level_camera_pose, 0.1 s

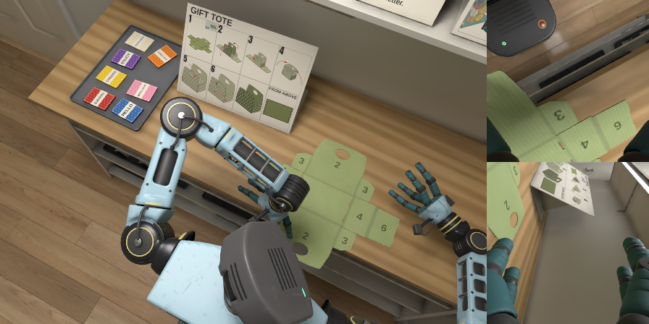R 454 974 397, -60 4 80, -2 -100 3, 112, tips 19 -66 131, 19 66 131, -19 66 131, -19 -66 131. L 71 1065 334, -23 97 8, -58 -21 79, 112, tips 19 93 114, 19 -94 113, -19 -94 113, -19 94 113. Base. Camera 1929, 1 91 42, 100 -1 0
R614744349440504580498400503112t500500500i500500500m500500500r500500500 L518766333477597508442479579112t500500500i500500500m500500500r500500500 B500500500

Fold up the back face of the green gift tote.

Rt500500501i500499501m500499501r500499501 L517770332476597508440479577112
